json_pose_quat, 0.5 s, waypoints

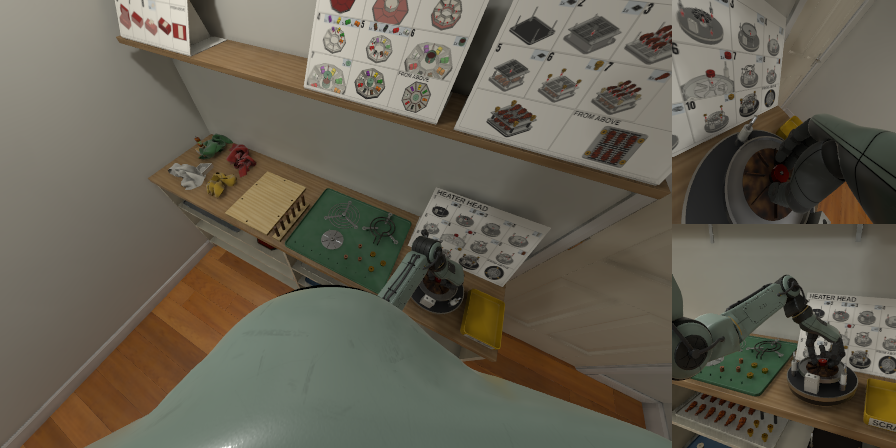R 373 -438 968, 1 -1 -100, -33 -95 1, 32, tips 20 31 149, 31 82 150, 9 81 150, -13 49 79. Base. Camera 101 -7 1807, 56 -5 -83, -10 -100 0
{"arm": {"position": [0.373, -0.438, 0.968], "rotation": [0.003, 0.986, -0.165, 0.004], "gripper": 0.032, "thumb": [0.020, 0.031, 0.149], "index": [0.031, 0.082, 0.150], "middle": [0.009, 0.081, 0.150], "ring": [-0.013, 0.049, 0.079]}, "base": [0.000, 0.000, 0.000]}

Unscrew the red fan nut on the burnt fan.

{"arm": {"position": [0.374, -0.437, 0.969], "rotation": [0.000, 0.902, -0.431, -0.001], "gripper": 0.031, "index": [0.031, 0.081, 0.150], "ring": [-0.014, 0.049, 0.079]}}
